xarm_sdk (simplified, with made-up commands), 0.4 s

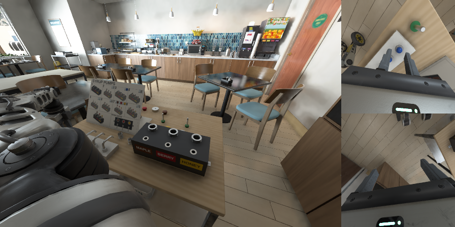R 311 -256 445, 0 0 -100, 0 100 0, 110. L 4 789 68, -1 0 -100, 53 85 -1, 34. Base. Head 48 32. Camera 100 66 477, 57 63 -54, 74 -67 0
right.set_servo_cartesian([311.2, -256.4, 445.1, 179.9, 0.0, 180.0])
right.set_gripper_position(850)
left.set_servo_cartesian([4.1, 788.6, 68.0, -179.6, -0.1, 147.9])
left.set_gripper_position(259)
base.move(0.0, 0.0, 0.0)
head.move(47.9, 32.4)

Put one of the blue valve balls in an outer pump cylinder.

right.set_servo_cartesian([311.2, -256.4, 445.1, 180.0, 0.0, 180.0])
left.set_servo_cartesian([5.0, 792.4, 53.7, -179.6, -0.1, 147.9])
base.move(-0.1, 0.0, 0.0)
head.move(47.7, 32.4)
